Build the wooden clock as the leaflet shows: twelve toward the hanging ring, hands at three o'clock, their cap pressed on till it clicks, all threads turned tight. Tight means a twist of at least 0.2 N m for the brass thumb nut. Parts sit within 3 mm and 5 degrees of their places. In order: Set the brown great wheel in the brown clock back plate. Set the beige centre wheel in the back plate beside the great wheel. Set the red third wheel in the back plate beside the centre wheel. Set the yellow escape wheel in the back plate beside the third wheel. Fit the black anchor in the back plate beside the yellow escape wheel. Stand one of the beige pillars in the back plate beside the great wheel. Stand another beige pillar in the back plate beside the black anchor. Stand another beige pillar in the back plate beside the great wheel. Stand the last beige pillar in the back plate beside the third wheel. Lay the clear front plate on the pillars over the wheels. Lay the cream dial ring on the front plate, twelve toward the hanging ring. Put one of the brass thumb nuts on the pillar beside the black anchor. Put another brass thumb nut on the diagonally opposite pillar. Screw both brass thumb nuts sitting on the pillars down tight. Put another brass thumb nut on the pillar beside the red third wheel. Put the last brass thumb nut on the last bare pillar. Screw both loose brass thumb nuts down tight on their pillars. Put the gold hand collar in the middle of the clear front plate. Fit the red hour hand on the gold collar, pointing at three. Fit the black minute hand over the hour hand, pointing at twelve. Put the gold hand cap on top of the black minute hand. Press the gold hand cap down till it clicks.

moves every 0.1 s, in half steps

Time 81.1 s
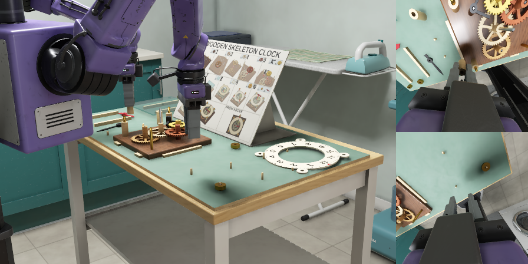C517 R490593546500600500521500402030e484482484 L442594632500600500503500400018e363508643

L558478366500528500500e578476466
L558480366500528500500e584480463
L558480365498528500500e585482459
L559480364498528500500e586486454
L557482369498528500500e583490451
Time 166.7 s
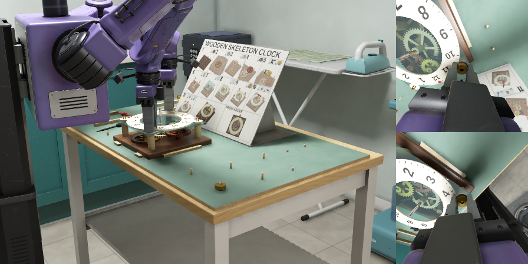C517 R461602590500600500481500402024e492496531 L471602646500600500508500600024e411528701

hold
hold
hold
hold
R500500500500500500515 L498500500500500502515
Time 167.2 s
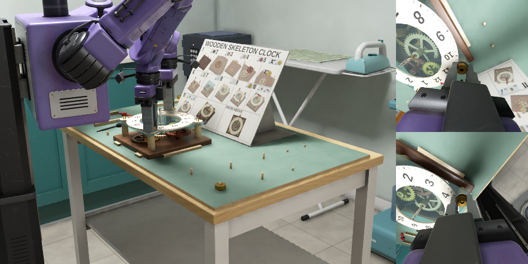C517 R461602590500600500476500403024e491495532 L471602646500600500514500599025e410528702

hold
hold
L500500500500498500500
hold
hold
hold
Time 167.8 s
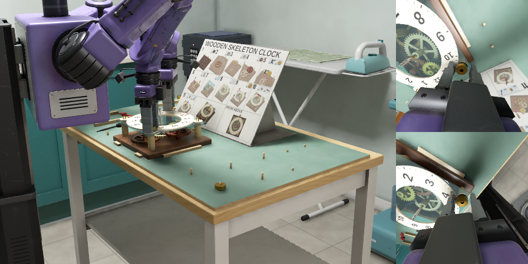C517 R461602590500600500476500403039e491495532 L470602646500600500513500599039e410528702

hold
R500500500500478500500 L500500498500478500500
R500500500500434500500e524528490 L500500498500434500500
R500500500500388500500e539548482 L500500498500388500500e503482495
R500500500500356500500e548562478 L500500500500358500500
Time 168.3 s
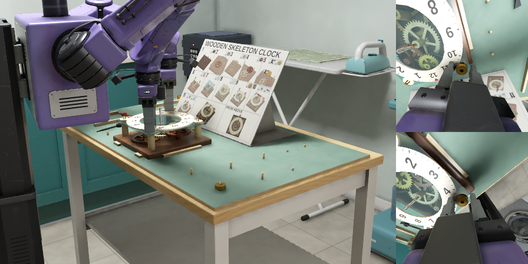C517 R460602590500600500510500400039e494498531 L470602646500600500479500598039e411527701

R502500500500342500500 L502500500500344500500
R502500500502338500500e542568479 L500500500500338500500
R500500500502336500500e538568480 L500500500500336500500e503464489
R500500500502336500500e535568481 L500500500500336500500
R500500500500336498500e531566484 L500500500500336500500
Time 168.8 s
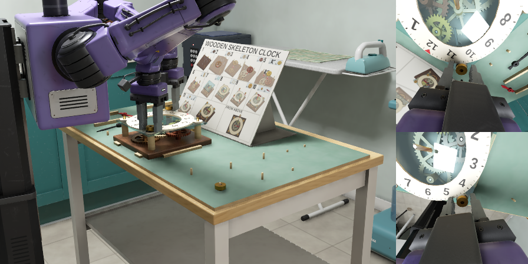C517 R461602590499600500587501450039e502510526 L470602646500600500409500540039e411521699

R500500500500336498500 L500500500500336500500
R500500500500336498500e522562488 L500500500500336500500e506458482
R500500500500336500500 L500500500500336500500
R500500500500336500500e518564487 L500498500500336500500e507456478
R500500500500338500500 L500498500500336500500
